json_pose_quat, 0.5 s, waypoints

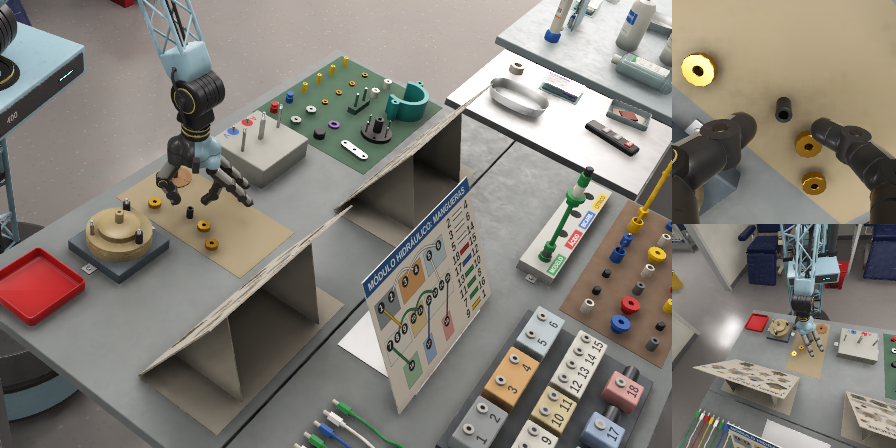R 590 -7 63, 0 0 -100, 86 50 0, 42, tips 0 -34 176, 30 124 157, 0 32 178, -30 124 157. Base. Camera 1143 -1217 1239, -13 73 -67, 93 33 18
{"arm": {"position": [0.590, -0.007, 0.063], "rotation": [0.002, 0.499, 0.867, 0.000], "gripper": 0.042, "thumb": [0.000, -0.034, 0.176], "index": [0.030, 0.124, 0.157], "middle": [0.000, 0.032, 0.178], "ring": [-0.030, 0.124, 0.157]}, "base": [0.000, 0.000, 0.000]}

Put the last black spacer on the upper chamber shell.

{"arm": {"position": [0.591, -0.008, 0.026], "gripper": 0.025, "thumb": [0.000, -0.025, 0.176], "middle": [0.000, 0.022, 0.179], "ring": [-0.030, 0.124, 0.158]}}
